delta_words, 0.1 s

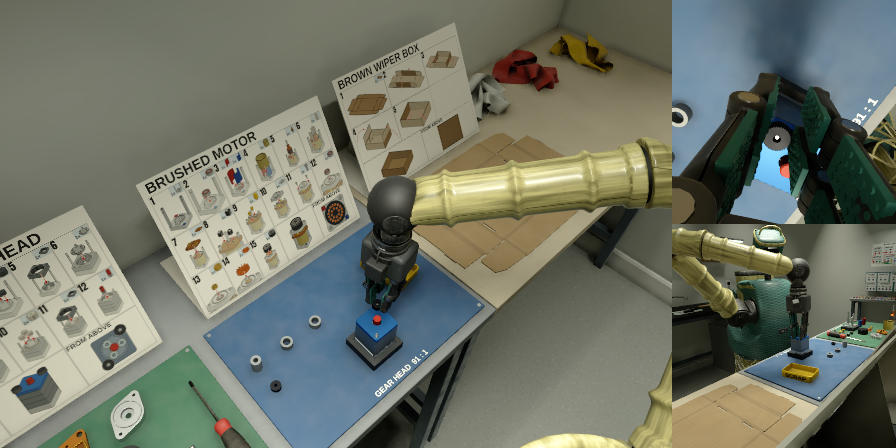R 94 780 539, 0 100 1, 81 1 -59, 19. Camera 890, 1 74 67, 100 -1 0

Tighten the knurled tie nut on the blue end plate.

R right 1 up 1 near 2 cw 14 close 10
